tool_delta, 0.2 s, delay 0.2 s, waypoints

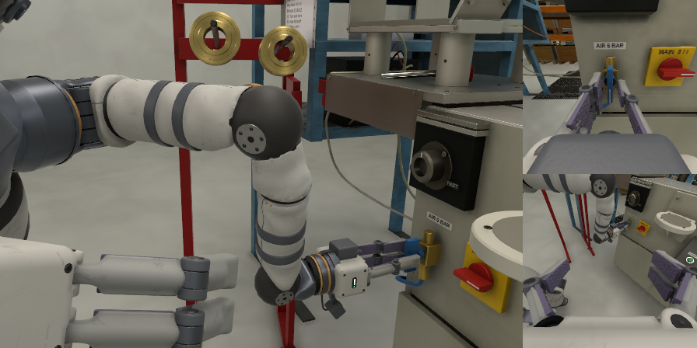R -78 157 264, 42 39 82, 91 -10 -41, 120. L 244 359 679, 94 -1 35, 35 0 -94, 24. Camera 974, 0 30 95, 100 -1 0

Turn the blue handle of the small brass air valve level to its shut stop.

L500499504501499500500
